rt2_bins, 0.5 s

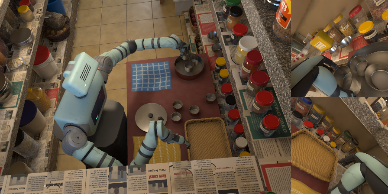R 551 -110 1041, 0 0 -100, 100 0 0, 81, tips 13 -10 103, 18 89 104, 3 90 105. L 489 606 907, 0 0 -100, -58 -82 0, 38, tips 13 -5 105, 12 -73 106, 5 -38 53. Base. Camera 616 -570 2270, -20 49 -85, 97 21 -11

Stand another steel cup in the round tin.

0 128 128 128 128 128 128 0 128 128 128 128 128 128 128 128 128 127 128 94 128 128 130 183 128 128 128 128 128 128 128 128 128 128 128 128
